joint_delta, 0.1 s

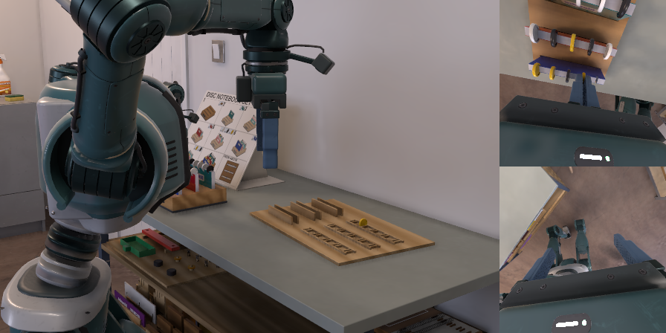R joints -13 134 49 123 -39 87 -124, 290 -200 339, 0 0 -100, 0 -100 0, 110. L joints 77 134 -89 103 -84 81 0, 98 637 115, -1 0 -100, 50 -86 -1, 3. Torso joints 353. Base. Camera 203 -1163 546, 6 97 -23, 100 -6 0

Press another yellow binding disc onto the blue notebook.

R499500499502499498501500 L513499492500492503501497 T501 B500500500
